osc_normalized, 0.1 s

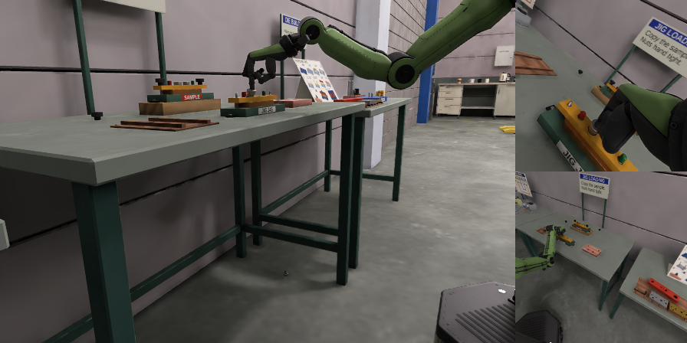R 722 -378 937, 31 -14 -94, 86 -39 34, 0, tips 21 44 80, 18 44 123, 6 43 75, -10 40 67. Base. Camera 968 636 944, -24 -94 -24, -97 25 -2

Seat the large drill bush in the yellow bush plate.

[0.005, -0.003, -0.007, 0.000, 0.000, 0.000, 1.00, 0.000, 0.000, 0.000, 0.000, 0.000, 0.000, 0.000, 0.000, 0.000, 0.000, 0.000, 0.000, 0.000, 0.000, 0.000]
